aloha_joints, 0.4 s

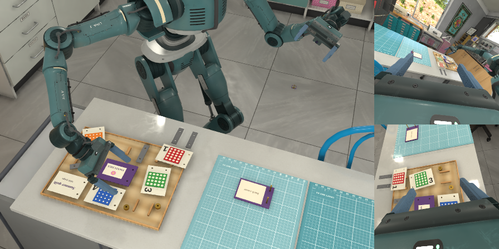R joints 60 98 -85 74 -30 57 -86, 390 -584 123, 55 44 -71, 61 -79 -3, 110. L joints 24 20 11 106 -80 88 -27, 464 168 288, 23 -97 -7, -92 -24 32, 110. Torso joints 342. Base. Camera 1073 -884 1136, -52 43 -74, 63 78 0
[0.423, 0.350, 0.195, 1.857, -1.390, 1.528, -0.478, 1.00, 1.054, 1.707, -1.477, 1.300, -0.519, 0.989, -1.504, 1.00, 0.342, 0.000, 0.000, 0.000]

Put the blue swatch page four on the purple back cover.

[0.422, 0.349, 0.195, 1.855, -1.391, 1.528, -0.480, 1.00, 1.143, 1.761, -1.616, 1.243, -0.513, 0.973, -1.530, 1.00, 0.342, 0.000, 0.000, 0.000]
